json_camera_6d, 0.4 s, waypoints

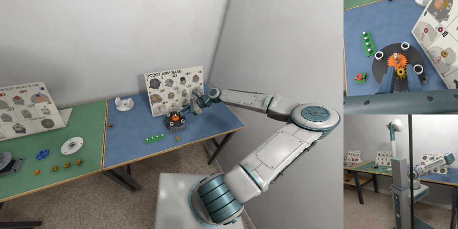R 69 -11 734, -77 42 49, 2 -74 67, 22. Base. Head 2 48. Camera 644, 0 -67 -74
{"arm": {"position": [0.069, -0.011, 0.734], "rotation": [-0.643, -0.525, -0.558, 0.024, -0.742, 0.670], "gripper": 0.022}, "base": [0.000, 0.000, 0.000], "head": [0.035, 0.837]}

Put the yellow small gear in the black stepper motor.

{"arm": {"position": [0.059, -0.011, 0.737], "rotation": [-0.638, -0.521, -0.567, 0.012, -0.743, 0.669], "gripper": 0.014}, "base": [0.000, 0.000, 0.000], "head": [0.034, 0.835]}
